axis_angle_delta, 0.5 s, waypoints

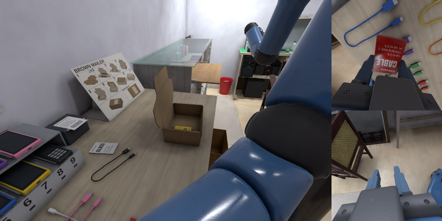R 7 -665 1058, -78 -11 -62, -15 99 0, 34. L 356 632 886, 0 0 -100, 80 -60 0, 56. Base. Camera 266 567 1266, 34 -79 -51, -93 -37 -3

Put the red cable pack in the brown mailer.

right position: 0.0 0.1 0.1
left position: 0.8 -18.3 2.6; rotation: -0.01 -0.01 -1.00 15.0; gripper: 5.1
base: 0.0 0.0 0.0
